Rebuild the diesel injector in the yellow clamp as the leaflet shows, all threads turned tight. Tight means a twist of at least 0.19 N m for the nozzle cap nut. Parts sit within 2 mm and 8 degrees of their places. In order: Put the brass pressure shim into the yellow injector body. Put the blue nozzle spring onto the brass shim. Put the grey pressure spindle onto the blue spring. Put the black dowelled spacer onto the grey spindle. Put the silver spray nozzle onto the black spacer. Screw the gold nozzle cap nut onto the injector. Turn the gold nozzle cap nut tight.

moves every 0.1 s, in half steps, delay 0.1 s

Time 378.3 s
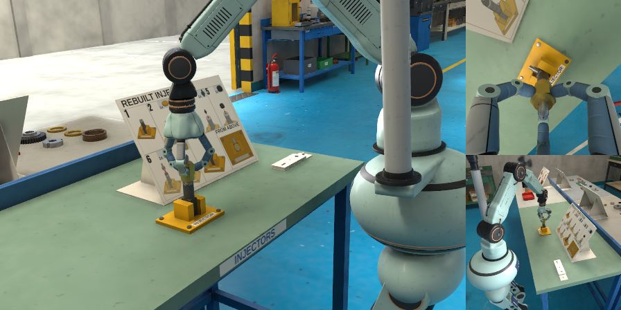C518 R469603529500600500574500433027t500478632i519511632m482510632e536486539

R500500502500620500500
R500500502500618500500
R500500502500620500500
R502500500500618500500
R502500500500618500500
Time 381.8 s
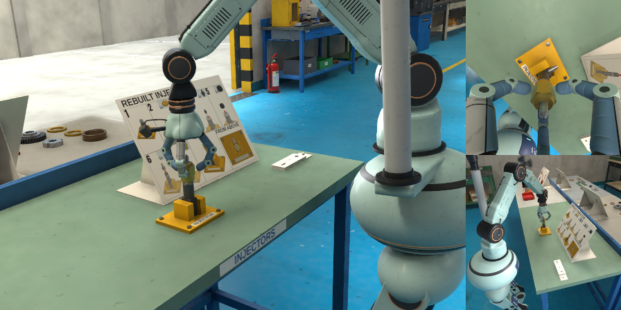C518 R469603529500600500500500600043t500470632i526515632m474514633e535486540

R500500500498384500500
R500500500498384500500
R500502500498382500500
R500502500500380500500
R500500500500382500500
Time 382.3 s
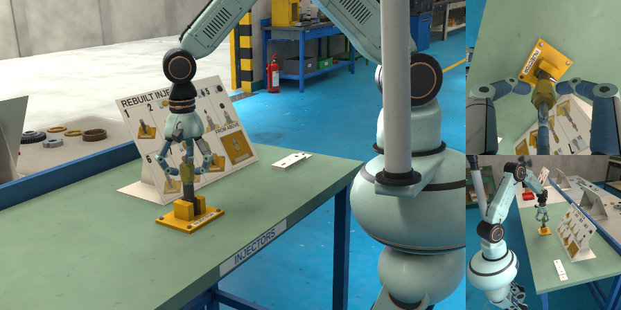C518 R469603529500600500411500545043t500470632i526515632m474514633e536486539

R500500500500382500500
R500500500498384500500
R500500500498384498500
R500500500500384500500
R500500500500384500500
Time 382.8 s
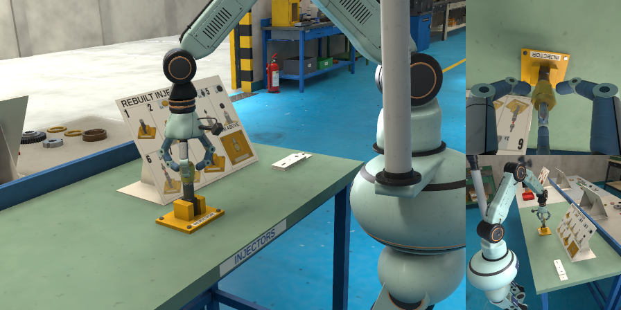C518 R469603529500600500420500439043t500470632i526515632m474514633e535486540

R500500500500382500500
R500500500500384500500
R500500500498382500500
R500500500498382500500t500502500i496498500m505498500
R500500500500384500500
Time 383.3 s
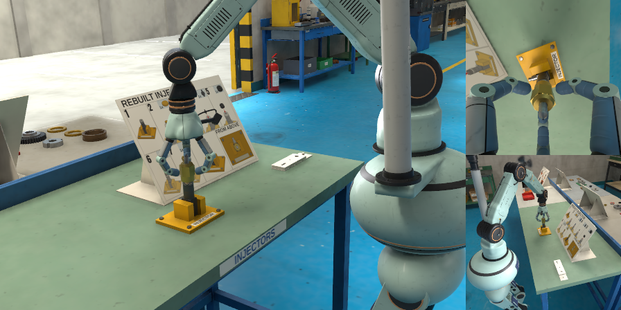C518 R469603529500600500519500402043t500470632i526515632m474514633e535486540

R500500500500392500500t500505500i496498500m505497500
R500500500500432500500t500505500i496498500m504497500
R500500500500474500500i496498500m504497500
Rt500503500i496498500m500500499
Rt500503500i496498500m500500499
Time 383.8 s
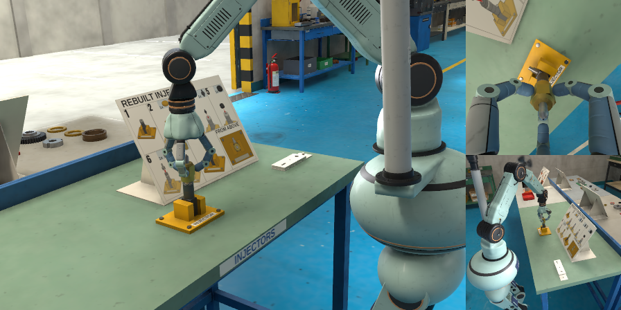C518 R469603529500600500580500441031t500476632i520512632m480511633e535486539

R500500500500510500500t500500499i498499499m504498498
R500500500500550500500t500502498i495497496m508496496
R500500500500592500500t500504497i493496495m510494495
R500500500502612500500i492497495
R500500500502616500500t500505497i491497495m509494494
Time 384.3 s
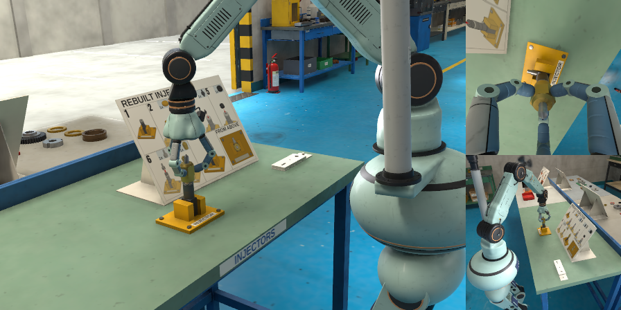C518 R469603529500600500554500416028t500477632i519510632m481511632e535486539

R500500502500618500500t500506497i490496494m510493494
R500498502500618500500
R500498502502618500500
R500498502502618500500
R500498502500618500500
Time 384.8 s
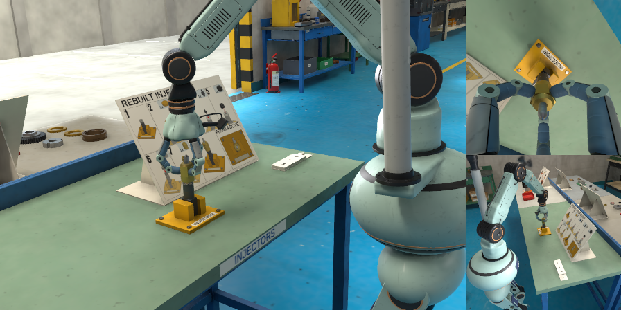C518 R469603529500600500449500414027t500478631i518510632m482511632e535486539

R502500502500618500500
R502498502500618500500
R502498502500618500500
R502500502502616500500
R502498500502618500500
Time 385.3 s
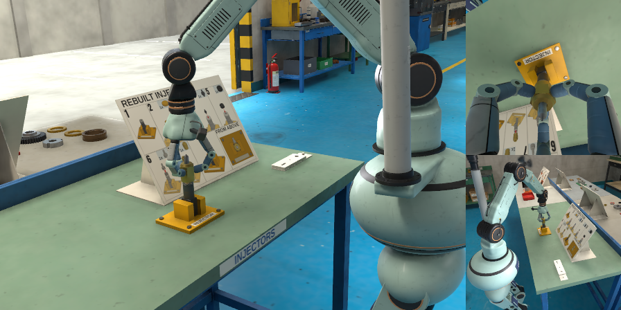C518 R468603529500600500400500507027t500478631i518510632m482511632e535486539

R502498500500616500500
R502498500500616500500
R502498500500616500500
R502500500500616500500
R502500500502618500500
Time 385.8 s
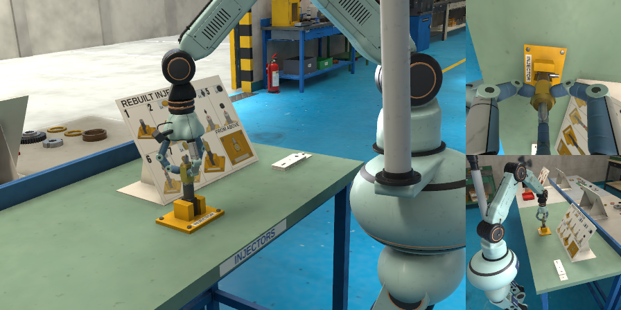C518 R469603529500600500462500593027t500478631i518510632m482511632e535486539

R502498500502618500500
R502498498502616500500
R502500498500616500500t500504498i492497496m507494496
R500500498500618500500t500501500i497499499m503498499
R500498500502610500500t500499500i501500500m499500500
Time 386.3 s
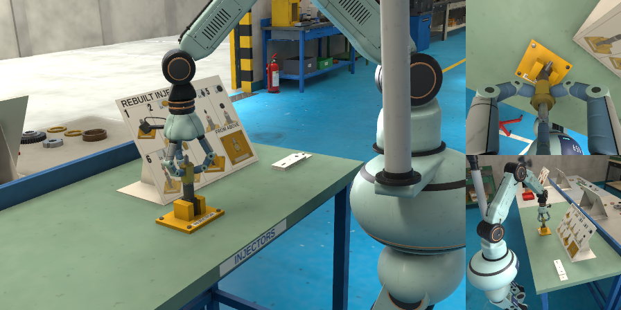C518 R469604529500600500566500575027t500478631i518510632m482511632e535486539

R500500498502570500500t500497500i503502500m497502500
R500500498500524500500t500495500i504503500m496502500
R500500500t500493500i506504500m493504499
Rt500496500i505504500m495503499
Ri503502500m497501500
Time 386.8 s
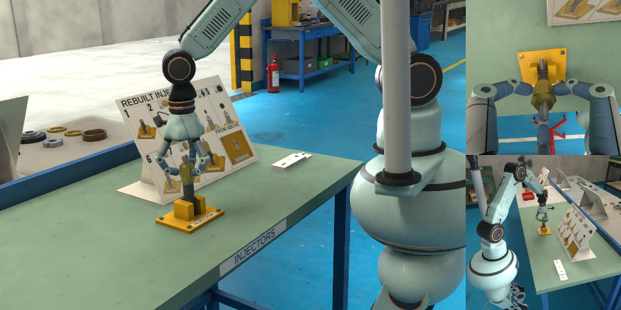C518 R469603529500600500595500532038t500472632i523513632m477513633e535486539

R500500500500492500500
R500500500500450500500t500500501
R500500500500406500500
R500500500500386500500
R500500500498380500500
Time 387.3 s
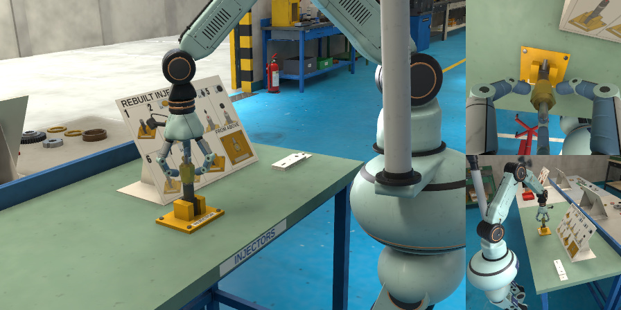C518 R469603529500600500578500563043t500470633i526515632m474514633e535486539

R500500500498382500500
R500500500498382500500
R500500500498382500500
R500500500500382500500
R500500500500382500500
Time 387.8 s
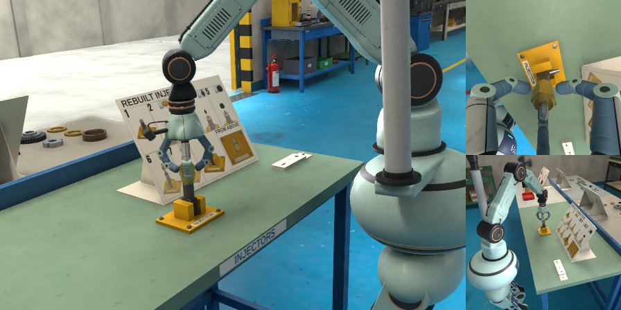C518 R469603529500600500477500597043t500470633i526515632m474514633e535486539

R500500500498384500500
R500500500498382500500
R500500500500382500500
R500500500500382500500
R500500500498384500500
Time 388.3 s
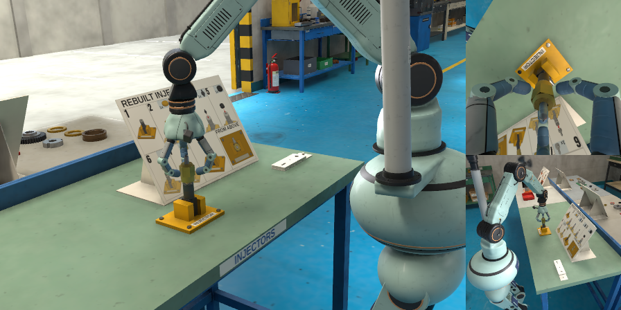C518 R469603529500600500402500521043t500470633i526515632m474514633e535486539

R500500500498382500500
R500500500500380500500
R500500500500382500500
R500500500500382500500
R500500500500382500500
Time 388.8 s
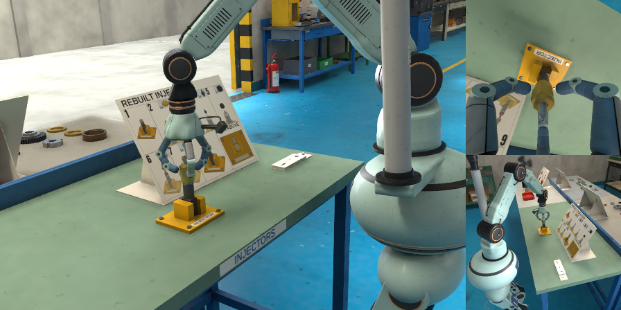C518 R469603529500600500438500422043t500470633i526515632m474514633e535486539

R500500500500380500500
R500500500500380500500
R500500500500382500500t500506500i496498500m505498500
R500500500500380500500
R500500500500390500500t500505500i496498500
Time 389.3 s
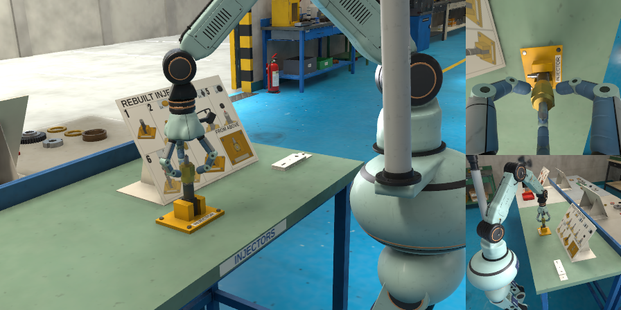C518 R469603529500600500543500410042t500471633i525514632m475514633e535486539

R500500500500432500500t500503500i496498500m504497500
Rt500503500i496498500m504497500
R500500500500496500500t500503500i496498500m504497500
Rt500498500i496498501m500500499
Rt500501499i498499499m503498498
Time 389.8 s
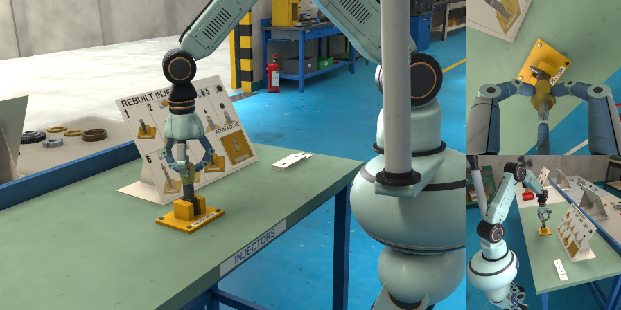C518 R469603529500600500583500445029t500477633i520511633m481511633e535486539

R500502500500510500500t500504497i494496496m508496496
R500500500500550500500t500506496i493496495m509495495
R500500500500594500500t500505497
R500500500500616500500
R500500500500620500500t500506497i492496495m508494495
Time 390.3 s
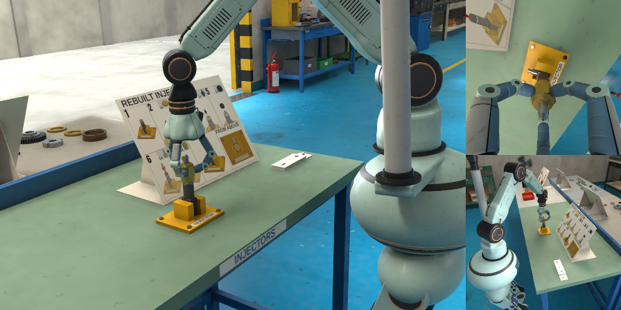C518 R469604529500600500559500419027t500477632i519510632m482511632e535486539

R500500500500618500500i491496494m509494494
R500500502502620500500t500507497i490496494m510494494
R500498502502620500500
R502498500500620500500m510493494
R502500500500620500500
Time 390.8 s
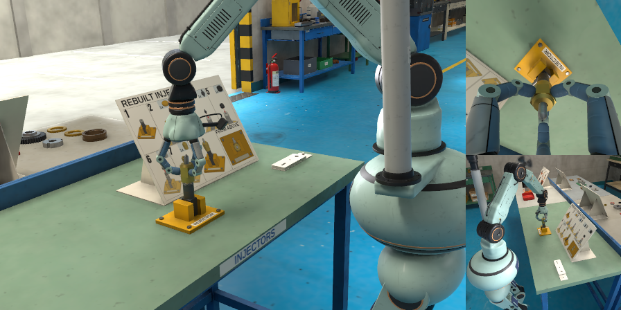C518 R469604529500600501452500412027t500478632i519510632m482511632e535486539

R502500500500618500500
R502498500500620500500
R502498500500620500500
R500500500500618500500
R502500500500618500500
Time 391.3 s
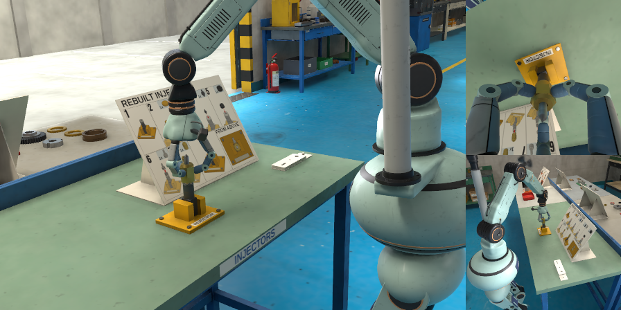C518 R469604529500600500400500505027t500478632i518511632m482511632e535486539

R502498500500618500500
R502500500502618500500
R502500500502620500500
R502498500500620500500
R500500500500620500500
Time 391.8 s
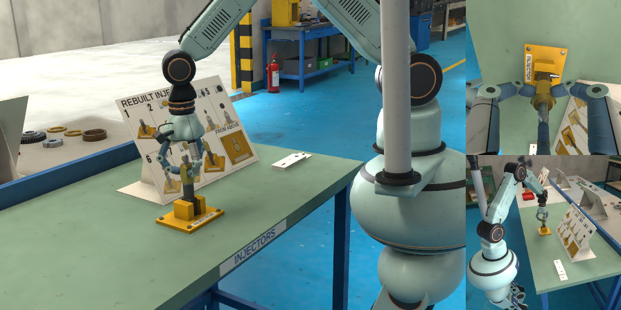C518 R469604529500600500460500592027t500478632i519511632m482511632e535486539

R500500500502620500500
R500498498502618500500
R500500498502618500500t500504498i493496496m507494496
R500500500502618502500t500501499i497498499m503498499
R500498500502612502500t500499500i501500500m499500500
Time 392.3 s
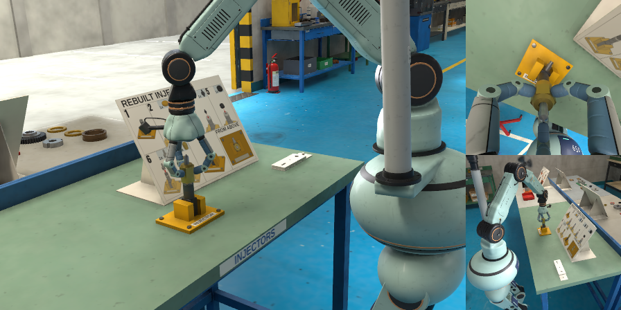C518 R469604529501600500565500576027t500478632i519511632m482511632e535486539

R500500498500572500500t500497500i503502500m497502500
Rt500495500i504503499m496502499
R500500500t500493500i505504500m493504500
Rt500496500m495503500
hold
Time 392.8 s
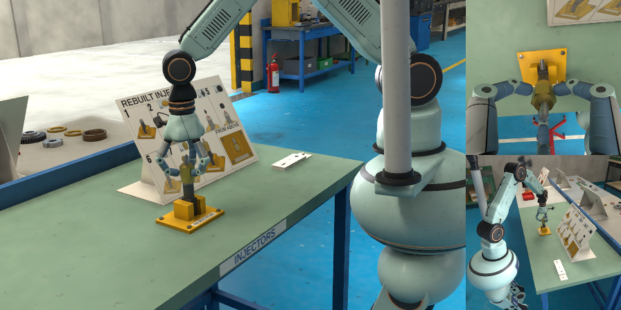C518 R469604529500600500595500532037t500472632i523513632m477513632e535486539

Rm499500500
R500500500500474500500
R500500500500426500500
R500500500500394500500
R500500500498384500500
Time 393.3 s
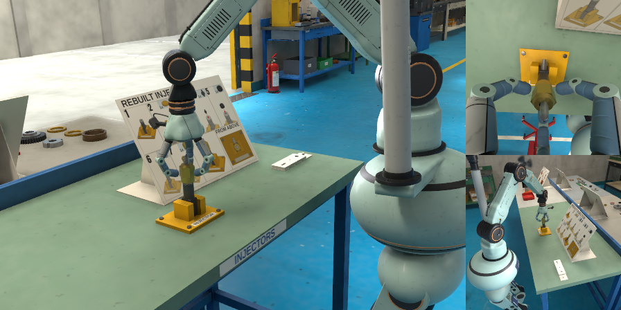C518 R469604529500600500584500555043t500471632i526515632m474515633e535486539

R500500500498384500500
R500500502500382500500
R500500500500380500500
R500500500498384500500
R500500500498380500500
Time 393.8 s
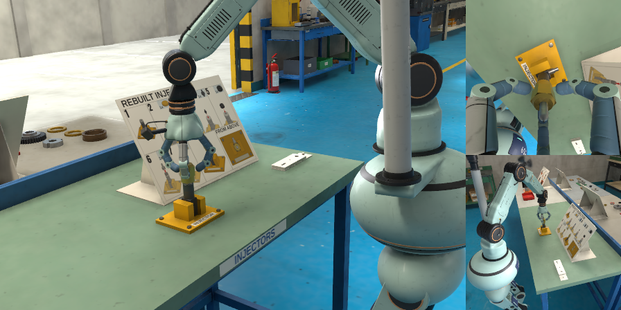C518 R469604529500600500489500599043t500471632i526515632m474515633e535486539

R500500500500380500500
R500500500500384500500
R500500500498382500500
R500500500498382500500
R500500500500382500500
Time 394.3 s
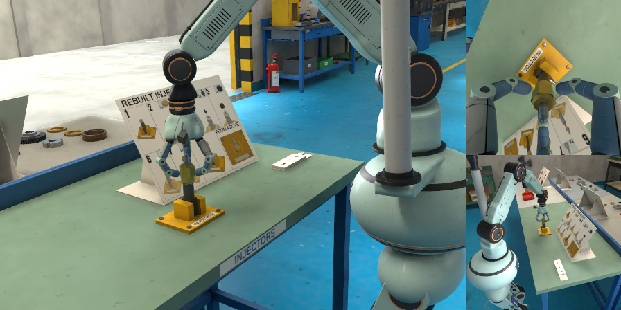C518 R469604529500600500406500533043t500471632i526515632m474515633e535486539

R500500500500382500500
R500500500500380500500
R500500500500382500500
R500500500500382500500
R500500500500384500500
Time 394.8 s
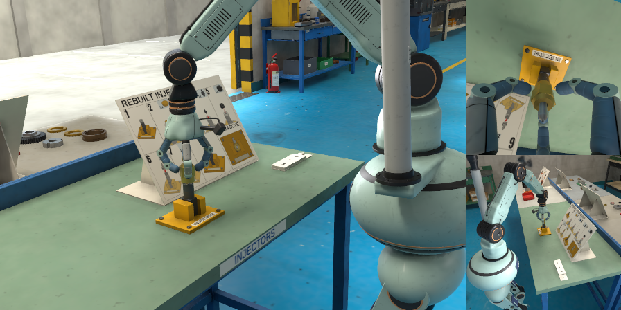C518 R469604529500600500429500430043t500471632i526515632m474515633e535486539

R500502500500382500500
R500500500500382500500
R500500500500382498500
R500500500500382500500t500506500i496498500m504498500
R500500500498380500500
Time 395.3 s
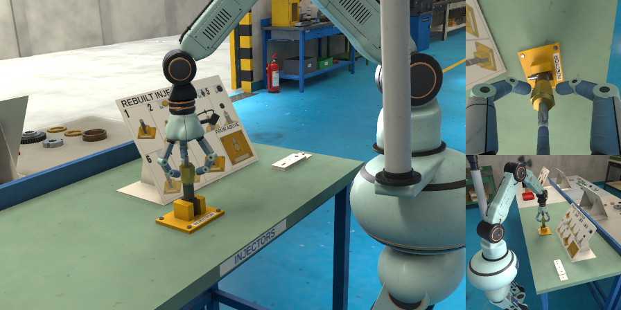C518 R469604529500600500531500405043t500471632i526515632m474515633e535486539

R500500500498410500500i496498500m504498500
R500500500500456500500t500503500i496498500m504498500
R500500500500488500500i496498500m504498500
Rt500498500i496498500m504498500
Rt500497500i499499500m504497500
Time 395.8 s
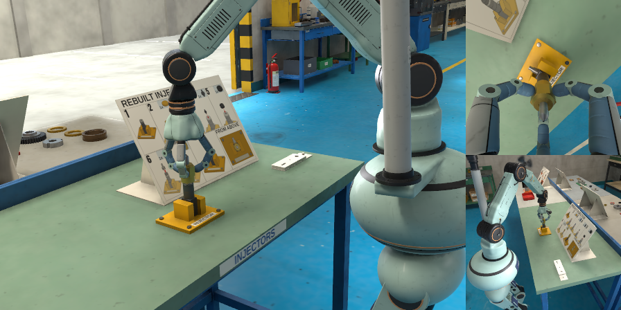C518 R469604529500600500582500443030t500477633i520512632m480512633e535486539

R500500500500528500500t500502499i497498498m503498498
R500500500502574500500t500506497i493496495m507496495
R500500500502606500500t500509495i489494493m510494492
R500500500500616500500t500506497i491495495m509494494
R500500502500618500500t500507497i491495495m509494494
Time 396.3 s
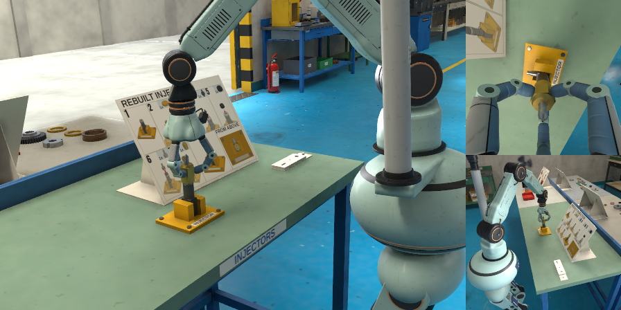C518 R469604529500600500547500412027t500477632i518510631m482511632e535486539

R500498502502620500500
R500498502502618500500
R500500500500616500500
R500500500500618500500
R502500502500618500500
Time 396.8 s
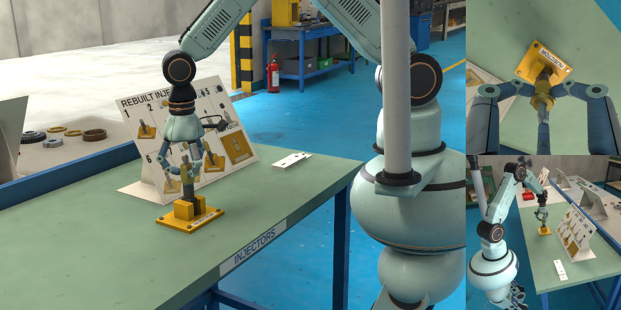C518 R469604529500600500441500419027t500478632i518511632m482511632e535486539

R502500500500618500500
R502500500500618500500
R502498500502618500500
R502498500502618500500
R502500500500620500500
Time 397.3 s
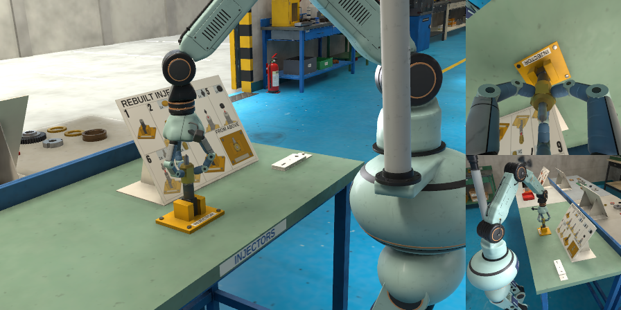C518 R469604529500600500401500517027t500478632i518511632m482511632e535486539

R502500500500618500500
R502500500502618500500
R502500500502616500500
R502500500500620500500
R502500498500618500500
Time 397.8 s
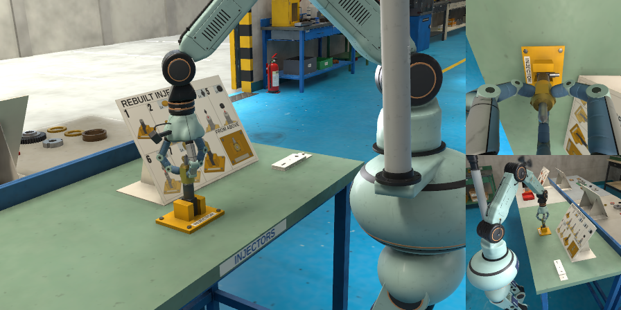C518 R469604529500600500472500596027t500478632i518511632m482511632e535486539

R502500498502618500500
R502500498502618500500
R500500498502616500500t500503498i495498497m505497497
R500500498502618500500t500500501i499500500m501500500
R500500498500592500500t500498500i502501500m498501500
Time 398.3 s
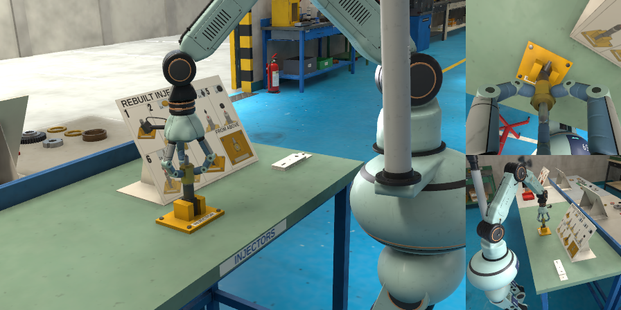C518 R469604529500600500574500568027t500478632i518511632m482511632e535486539

R500500500500546500500t500496500i503502500m496502500
R500500500t500493501i505503500m493503500
Rt500494500i505504500m494502500
Rt500497500i504502500
hold
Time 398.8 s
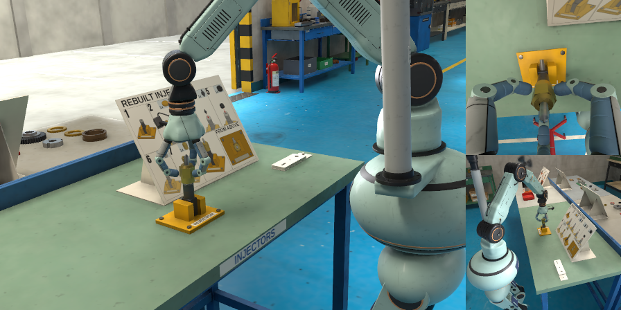C518 R469604529500600500595500531040t500471633i524514632m476515632e535486539

R500500500500474500500
R500500500500428500500
R500500500500396500500
R500500500498386500500
R500500500498384500500
